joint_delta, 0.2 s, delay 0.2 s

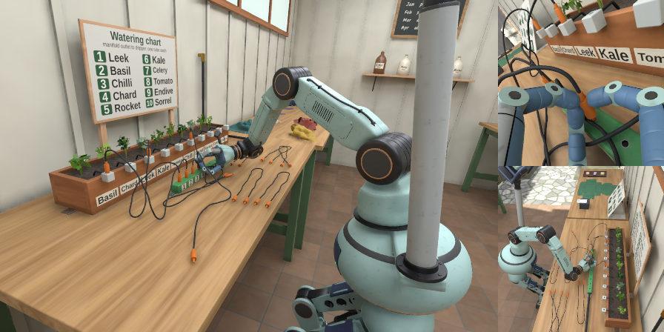R joints 29 50 91 94 85 -2, 580 -68 61, 57 81 -13, 39 -40 -83, 6, tips 0 -10 131, 12 9 133, -9 -1 131. Torso joints 186. Base. Camera 60 762 418, 33 -88 -35, -93 -37 6

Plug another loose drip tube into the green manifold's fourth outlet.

R503465514496501523494t500504497i489491493m510501495
